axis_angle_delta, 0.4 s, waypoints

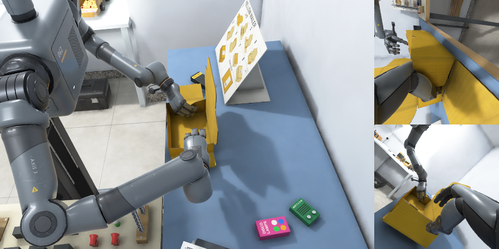R 455 -152 141, 12 57 -81, -3 82 57, 56, tips 17 11 124, 27 83 125, 6 83 124, -16 83 121. L 456 146 22, 75 1 -67, -2 100 -1, 0, tips 17 -41 122, 24 -55 124, 6 -52 125, -13 -51 120. Base. Camera 459 -790 932, -2 69 -72, 100 -5 -8

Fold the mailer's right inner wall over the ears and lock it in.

right position: 0.4 -5.6 -2.1; rotation: -0.36 0.84 0.40 2.1; gripper: 5.6; thumb: 0.0 0.0 0.0; index: 0.0 0.0 0.0; middle: 0.0 0.0 0.0; ring: 0.0 0.0 0.0
left position: 0.0 0.3 -1.1; rotation: 0.25 -0.94 -0.23 0.3; gripper: 0.0; thumb: 0.5 -3.0 -1.5; index: -0.2 1.9 -0.9; middle: 0.0 1.1 -0.6; ring: 0.0 0.3 -0.1
base: 0.0 0.0 0.0
